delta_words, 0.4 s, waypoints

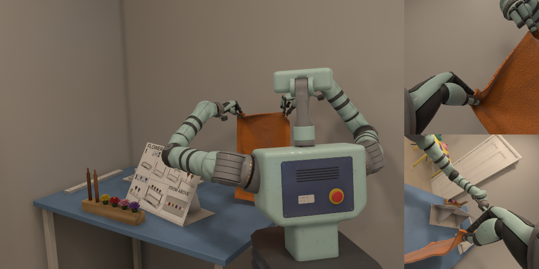R 334 306 1777, -26 94 24, -96 -26 -3, 0, tips 13 32 105, 14 43 105, 5 38 53. L 160 329 1903, 59 66 46, -47 75 -47, 0, tips 12 -35 106, 13 -48 107, 5 -38 52. Base. Camera 746, -1 21 98, 100 2 0

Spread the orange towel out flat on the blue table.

R left 10 down 30 near 20 tipaway 0t502522489i504478489m500500500 L left 10 down 40 near 10 tipaway 0t503474490i505528488m500500500 B500500500
